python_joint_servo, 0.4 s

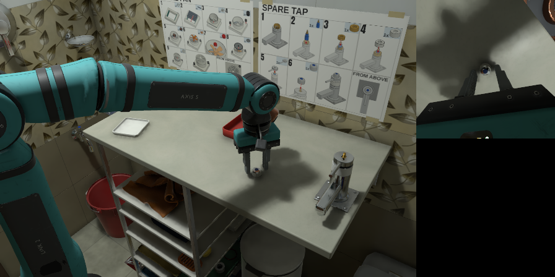R joints 42 -5 113 0 71 -75, 457 -359 27, 0 0 -100, -55 84 0, 40. Camera -261 -525 629, 76 32 -56, 34 -94 -7
arm.servo_j([0.737, -0.080, 1.979, 0.004, 1.237, -1.317])
arm.gripper.move(0.040)

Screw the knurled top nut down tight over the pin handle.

arm.servo_j([0.737, -0.074, 1.997, 0.004, 1.211, -1.317])
